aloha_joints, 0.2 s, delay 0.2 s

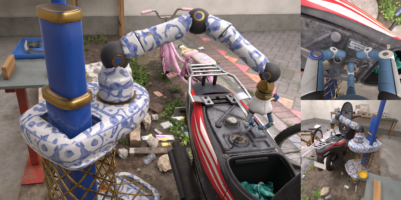R joints 32 64 -45 75 51 63 51, 381 -465 30, 5 5 -100, -73 -68 -7, 29, tips 0 -23 133, 19 11 132, -19 11 133. Torso joints 480. Base. Camera -672 -775 705, 68 55 -49, 64 -76 3
[0.559, 1.125, -0.794, 1.309, 0.897, 1.097, 0.887, 0.20, 0.000, -0.023, 0.133, 0.019, 0.011, 0.132, -0.019, 0.011, 0.133, 0.480, 0.000, 0.000, 0.000]

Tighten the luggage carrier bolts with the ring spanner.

[0.532, 1.072, -0.797, 1.444, 0.911, 1.041, 0.857, 0.19, 0.000, -0.019, 0.131, 0.020, 0.011, 0.132, -0.020, 0.011, 0.133, 0.480, 0.000, 0.000, 0.000]
